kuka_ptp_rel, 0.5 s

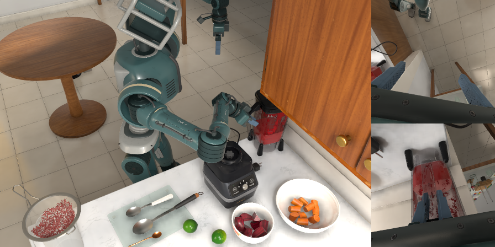R joints 91 38 -103 126 37 -65 80, 473 -55 158, 67 28 -69, -39 92 0, 16. L joints -10 121 35 125 128 -90 47, 311 279 324, 0 0 -100, 0 100 0, 110. Torso joints 490. Base. Camera 317 -1202 1165, -9 74 -67, 100 9 -3

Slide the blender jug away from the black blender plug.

R: PTP_REL {A1 -0.04, A2 -0.05, A3 -0.66, A4 -0.23, A5 -0.41, A6 0.63, A7 0.28}
R: GRIP(0.5)
L: PTP_REL {A1 -0.09, A2 0.18, A3 0.09, A4 -0.23, A5 0.13, A6 -0.04, A7 -0.11}
SET_torso({t1 -1.0})
